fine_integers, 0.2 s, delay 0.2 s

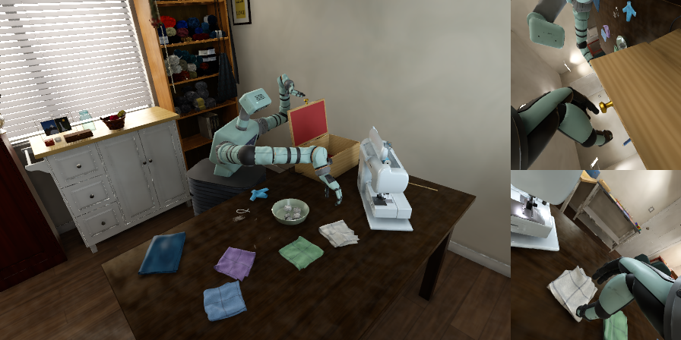R 710 -337 143, -1 0 -100, 78 -62 -1, 52, tips 12 7 105, 18 71 106, 3 71 105. L 404 336 413, 93 -8 -37, 4 99 -11, 22, tips 13 -15 104, 13 -63 105, 5 -37 62. Base. Camera 852 -1369 845, -38 80 -47, 92 39 -8
71034,-33704,14298,-28243,-13657,68,5170,1244,706,10453,1773,7122,10553,347,7148,10501,40431,33563,41302,-336,19471,-1368,2228,1280,-1510,10415,1273,-6331,10507,539,-3664,6236,0,0,0

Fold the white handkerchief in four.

75059,-38317,9465,-29096,-11946,-25,5159,1259,741,10446,1770,7139,10553,350,7164,10504,40449,33542,41295,-334,19466,-1372,2199,1292,-1507,10390,1263,-6316,10499,538,-3665,6188,5,8,2
